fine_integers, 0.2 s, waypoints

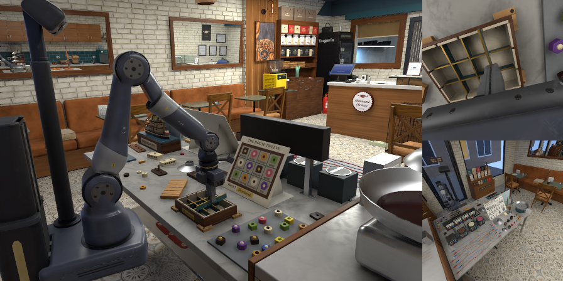R 425 -8 74, 6 1 -100, 21 -98 0, 1. Base. Camera 19 -913 561, 40 88 -26, 91 -42 -3
42461,-804,7390,-31147,-3366,-919,143,0,0,0

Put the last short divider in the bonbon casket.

42399,-762,6956,-31150,-3354,-916,263,13,-22,1
